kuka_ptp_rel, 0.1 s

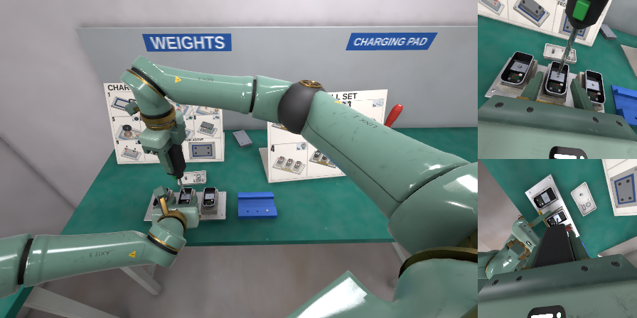R joints 90 16 -80 76 -139 119 -28, 542 -67 206, 0 0 -100, 73 -69 0, 43. L joints 81 8 -121 94 20 -70 -51, 524 -60 56, 78 -36 -52, -42 -91 0, 54. Torso joints 337. Base. Head -29 44. Camera 139 -39 576, 63 -34 -70, -48 -88 0

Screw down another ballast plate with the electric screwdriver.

R: PTP_REL {A1 -0.10, A2 -0.13, A3 -0.02, A4 -0.06, A5 -0.04, A6 -0.09, A7 0.11}
R: GRIP(31.7)
